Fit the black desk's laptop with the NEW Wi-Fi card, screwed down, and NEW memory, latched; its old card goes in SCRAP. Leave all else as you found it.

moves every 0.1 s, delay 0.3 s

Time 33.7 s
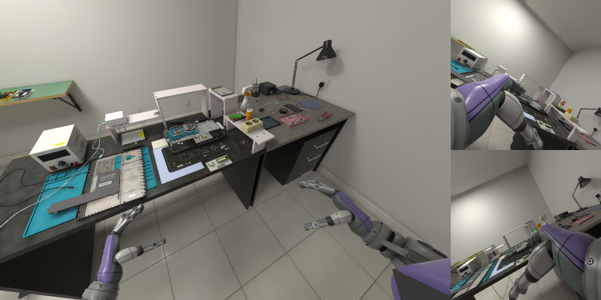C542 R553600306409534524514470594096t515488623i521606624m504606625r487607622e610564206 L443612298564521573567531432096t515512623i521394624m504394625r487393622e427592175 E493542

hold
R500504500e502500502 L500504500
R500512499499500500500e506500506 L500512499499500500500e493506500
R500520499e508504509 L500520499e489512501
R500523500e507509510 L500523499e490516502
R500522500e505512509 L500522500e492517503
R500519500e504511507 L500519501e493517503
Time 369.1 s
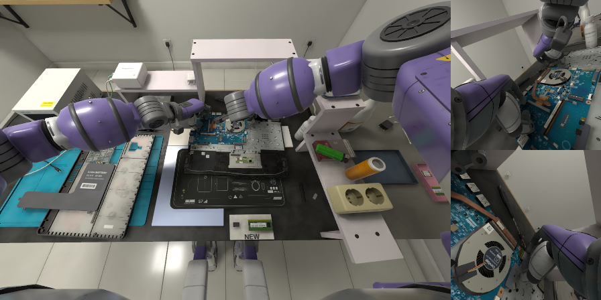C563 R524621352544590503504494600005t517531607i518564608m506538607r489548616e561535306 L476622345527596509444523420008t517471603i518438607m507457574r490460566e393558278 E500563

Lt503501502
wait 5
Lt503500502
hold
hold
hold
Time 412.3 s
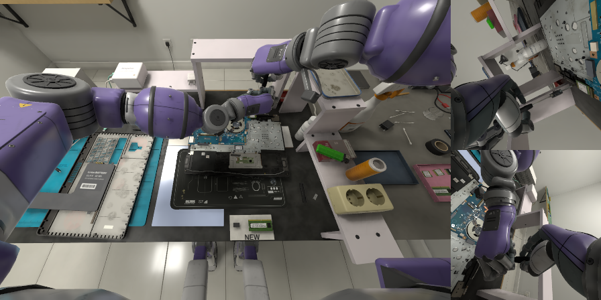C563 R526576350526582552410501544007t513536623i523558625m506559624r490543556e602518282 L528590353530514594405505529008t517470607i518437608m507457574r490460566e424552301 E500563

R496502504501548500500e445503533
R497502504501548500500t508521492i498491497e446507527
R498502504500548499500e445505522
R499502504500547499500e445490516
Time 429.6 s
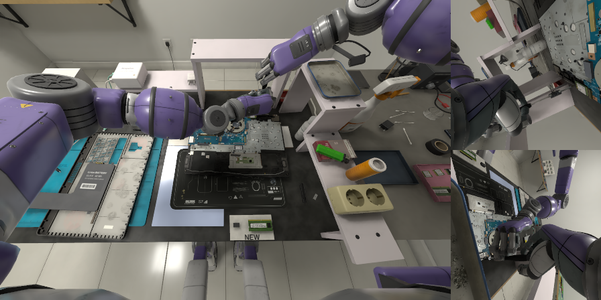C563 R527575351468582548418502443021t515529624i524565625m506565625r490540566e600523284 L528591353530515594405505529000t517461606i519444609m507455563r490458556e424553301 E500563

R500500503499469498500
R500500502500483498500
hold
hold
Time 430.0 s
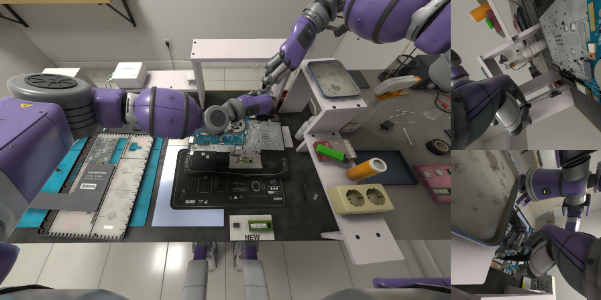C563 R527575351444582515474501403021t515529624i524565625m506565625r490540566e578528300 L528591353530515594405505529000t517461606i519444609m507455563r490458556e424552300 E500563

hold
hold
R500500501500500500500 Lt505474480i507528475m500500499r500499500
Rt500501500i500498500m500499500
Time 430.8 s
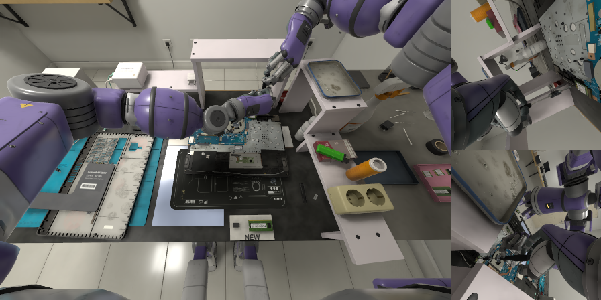C563 R527575351444582507489501401021t515529624i524565625m506565625r490540566e570528304 L528591353530515594405505529000t517461606i519444609m507455563r490457556e424553301 E500563

Rm500501500
Rt500503500
Rt500502499i500498500m500496499
Rt500508497i499495499m500492498r500500498
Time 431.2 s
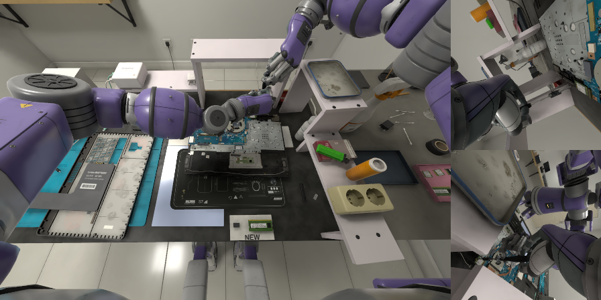C563 R527575351444582507489501401014t515533624i524564625m506561626r490540566e571528303 L528591353530515594405505529000t517461606i519444609m507455563r490457556e424552301 E500563

Rt501515494i499491497m500489496r500500497
Rt501514495r500500497
Ri499495498r500500497 Lt504479485i506524481
R500501500t501512496m499491496r500500497 Lt501491495i502511494
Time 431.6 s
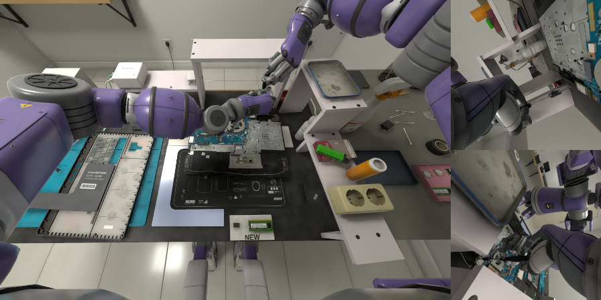C563 R527575351444582507489501401010t516536624i524562625m506560626r490540565e571528303 L528591353530515594405505529000t517461606i519444609m507455563r490457556e424552301 E500563

R500503500i499496499r500500497 Lt500501500i500499500
R500504500r500501497 Lt500501500
R500504501500501500500t501515495i499495499m500490496r500501497 Lt500502500i500498500
R500504500500509500500t502517493i499494498m500489495 Lt501502500i500498500
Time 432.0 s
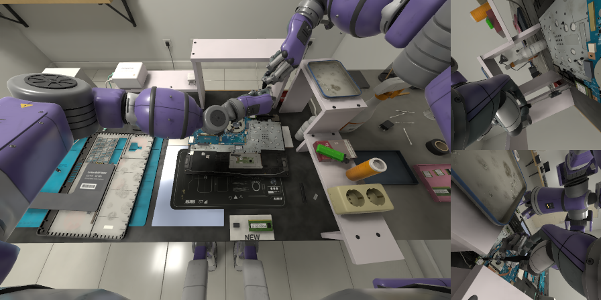C563 R527575351444582507489501401007t516538623i523560624m506560625r490540561e571528303 L528591353530515594405505529000t517462606i519445609m507455563r490457556e424552301 E500563

R501504498500519500500t503519492i499493498m500488495r500501498 Lt500505500i499495500m500500501r500501501
R501504496500531500500i499494498 L501498500t500507501i499494499m500501505r500502505
R500504495500542500500r500501499 L501496500t500505500m500501506r500501505
R499504495500547500500r500501499 Lm500500506r500501505
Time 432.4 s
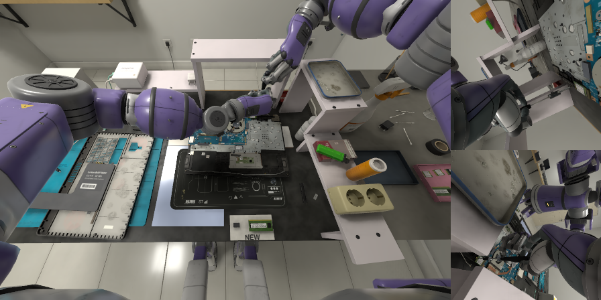C563 R527576351444582510484501401007t514538623i523559624m506559625r490541558e574528302 L528592353530515594405505529000t517464606i518442609m507455563r490457556e424553300 E500563

R499504496500547501500 L500499501m500500506r500501505
R498504496500544501500e533491467 Lm500500505r500501504
R498504497500541501500e521484477 Lr500501503
R497504498500536501500e513481484 Lm500500502
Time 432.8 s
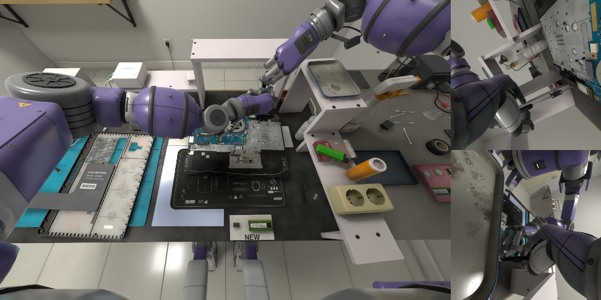C563 R527576351459582539433502426006t514538623i523559624m506559625r490542556e595529289 L528591353530515594405505530008t517470606i518436608m507456568r490458561e424552301 E500563

R497504498500530501500
R497504498500526501500
R498504498500523500500
R498504498500524500500e497501503 Le499500500
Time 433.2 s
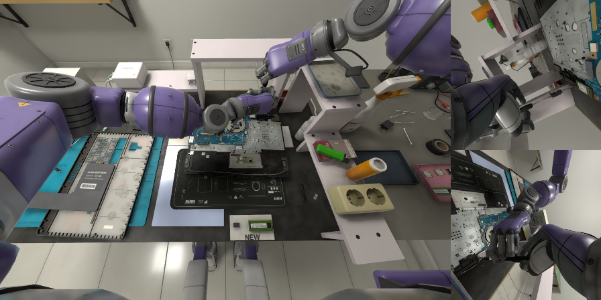C563 R528576351488582557403502477006t515538623i523559624m506559625r490543556e605523278 L528590353530515594405505530008t517470606i518436608m507456573r490460566e424552301 E500563

R498504499500527500500
R497504501500529501500
R497504502500533501500
R497504502500540500500
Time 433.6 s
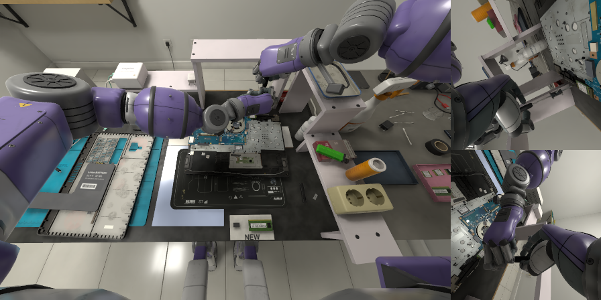C563 R527576350509581558401502514006t515538623i523559624m506559625r490543556e605518278 L528591353530515594405505530008t517470606i518436608m507456574r490460566e424552301 E500563

R496504503501545500500e461505536
R496503503501547500500e452503538
R497503504501548500500e446504536
R497503504500549500500t505519492m500488494e445507531
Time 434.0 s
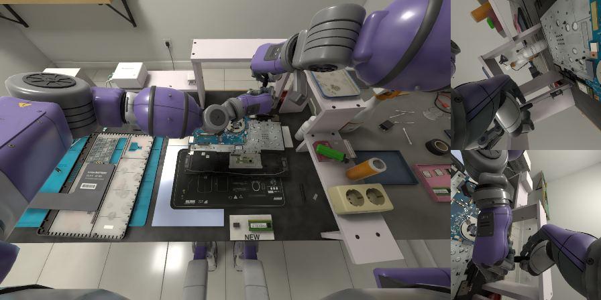C563 R527576350535581546420501559006t515538623i523559624m506559625r490543556e599523286 L528591353530515594405505529008t517470606i518436608m507456574r490460566e424552301 E500563

R498503504500549500500e445504525
R499504504500548500500e443489520 L500500500
R500504504500547499500e444478514
R501503504500547499500e445478509
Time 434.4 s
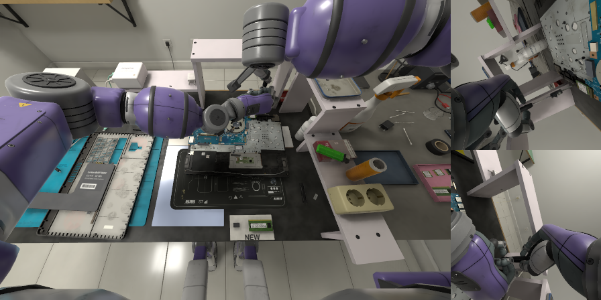C563 R526576350556582514477499597006t515538623i523559624m506559625r490543556e578524301 L528590353530515594405505529008t517470606i518436608m507456574r490460566e424552301 E500563

R502503504501547500500e448484505
R503503504501547500500e453497502
R503502504501545501500e457508502
R502503503501536501500e465509499
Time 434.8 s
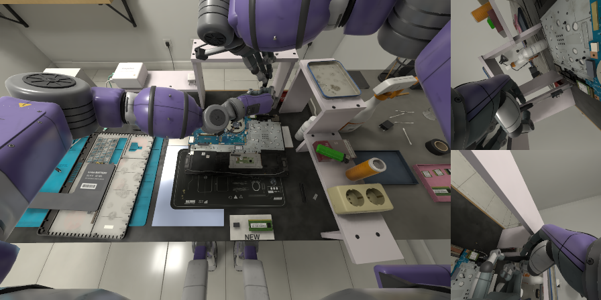C563 R526576351552581473547499588006t515537623i523559624m507559625r490543556e554517307 L528590353530515594405505529008t517470606i518436608m507456574r490460566e424552301 E500563

R502503502501525500500e472507498
R501502501501513500500t504520492i499496499
hold
hold
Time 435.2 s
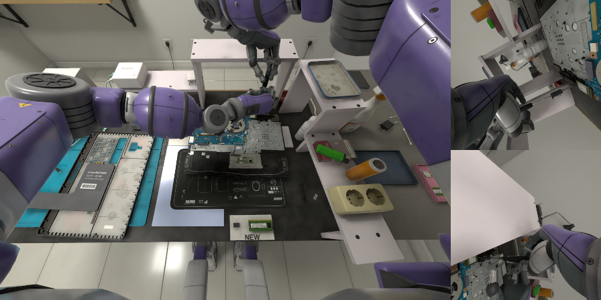C563 R526576351526582449590499544006t515537623i523559624m507559625r490543556e536517307 L528591353530515594405505529008t517470606i518436608m507456574r490460566e424552301 E500563

R499503500 Lt500499500i500501500
Lt500495500i501505500
hold
Li501505500
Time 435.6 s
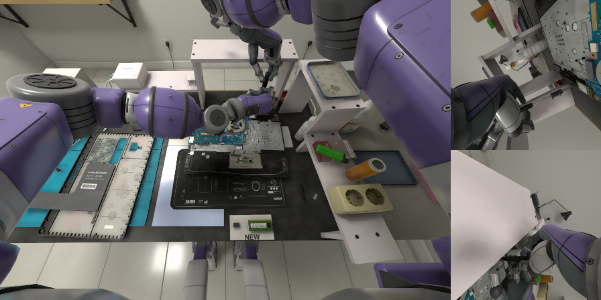C563 R526576351520583447594499533007t516537623i523559624m507559625r490543556e533519307 L528591353530515594405505530008t517470606i518436608m507456574r490460566e424552301 E500563

L500502500i500505500
L500503500t500499500i500505500
Lt500498500i500505500
Lt500497500i500500499
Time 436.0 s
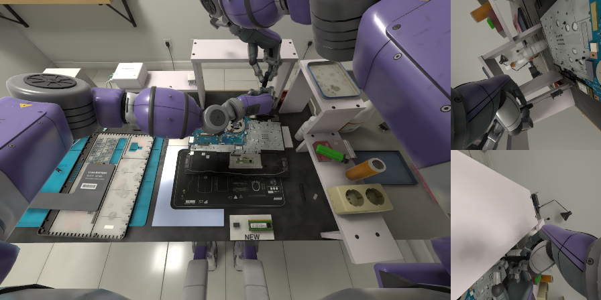C563 R525576351520583447594499533007t516537623i523559624m507559625r490543556e532519307 L528591353530515594405505530002t517465606i519441608m507456574r490460566e424552301 E500563

Lt501498498i501505497
Lm500500499r500500499
Lt501497498i501506497m500500498
Lm500500497r500499498
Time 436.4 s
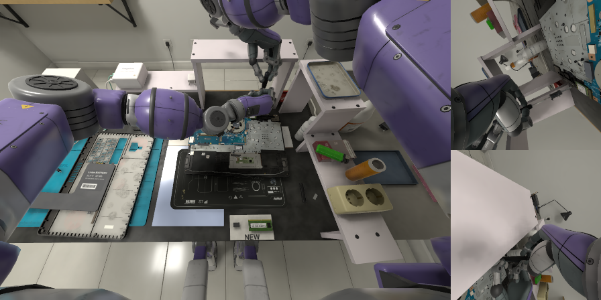C563 R525576351520583447594499534007t516537623i523559624m507559625r490543556e532519307 L528591352530515594405505530000t517464607i518444609m507456574r490460566e424553300 E500563

R500502500t502510496i500498499m499494497 Lt500495497i501506497r500499498
Rt499500500i500499500m500499500 L500502501i501507497
R501501500t500499500i500501500m500501500 Lt501493497m500500499r500500499
R501500500t500499500i500502500m500502500 Li501508496r500500499
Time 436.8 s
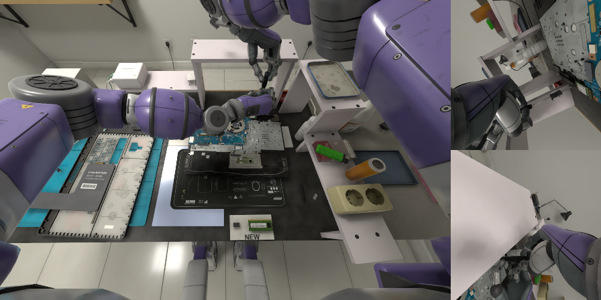C563 R525576351520583447594499534007t516537623i523559624m507559625r490543556e532519307 L528591353530515594405505530000t518465606i519445608m507456572r490460564e424553300 E500563

R500500500499494500500t501499500i500503500m500502500
R500500501499484500500t501498500i500503500m500502500 Lt502492496i502509495m500500499
R499499500500472499500t501498500i500503501m500502500 Lt502491495i502510494r500500499
R498499498500460499500t500498499i500501500
